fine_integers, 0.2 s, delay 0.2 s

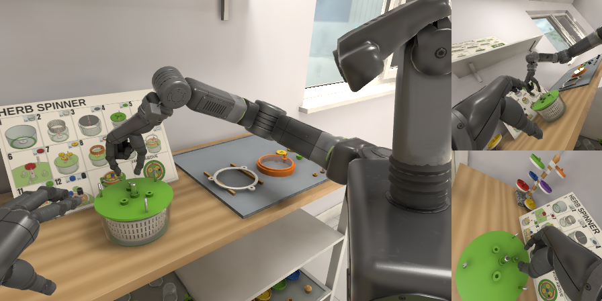R 602 -116 145, 4 1 -100, 94 35 4, 17, tips 15 24 125, 15 68 126, 6 43 73, -10 40 65, -22 40 59. L 503 158 181, 15 -75 -64, -12 63 -77, 96, tips 15 12 123, 21 -106 124, 4 -106 125, -13 -107 122, -28 -104 102. Base. Camera 182 385 467, 30 -86 -40, -94 -34 2
60211,-11618,14454,17811,25606,504,1676,1490,2402,12455,1524,6834,12571,612,4322,7273,-956,4009,6530,-2176,3973,5855,50300,15815,18110,-2589,27624,-12872,9600,1506,1200,12308,2109,-10566,12423,399,-10620,12530,-1253,-10690,12154,-2814,-10438,10222,0,0,0

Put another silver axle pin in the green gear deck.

56975,-14957,15630,18048,25456,461,1491,1490,2539,12455,1527,6759,12585,610,4330,7395,-956,4020,6594,-2076,3874,5964,50331,15839,18075,-2592,27623,-12878,9600,1506,1200,12309,2109,-10565,12424,399,-10619,12530,-1253,-10690,12154,-2814,-10437,10222,6,5,2
